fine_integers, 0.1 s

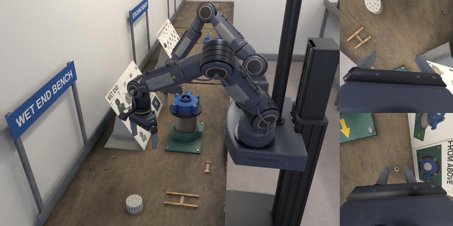R 478 -226 37, 3 26 -97, 99 -10 1, 42. L 480 284 182, 0 0 -100, 81 -59 0, 110. Base. Camera 181 1218 888, 18 -84 -52, -98 -19 -3
47815,-22641,3706,-21932,-19851,-2970,4218,47950,28375,18218,-27992,-14227,-8,11000,0,0,0

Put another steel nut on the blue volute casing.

47846,-22717,3782,-19903,-23219,-1043,4218,47918,30750,18236,-27609,-14955,10,11000,-9,6,1
